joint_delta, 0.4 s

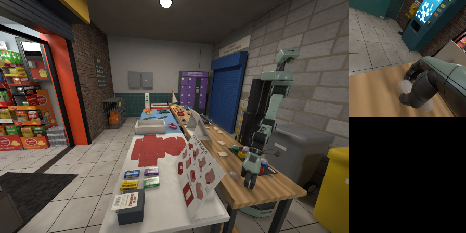R joints 52 46 51 0 -60 1, 578 -608 22, 0 0 -100, 60 -80 0, 41, tips 19 25 148, 31 85 150, 8 86 150, -13 50 71. Torso joints 664. Base. Camera 1046 -1124 565, -95 14 -28, 14 99 2

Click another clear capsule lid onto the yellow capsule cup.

R504482622500396500485t502515498i499492499m500492498r500502496 B500500500
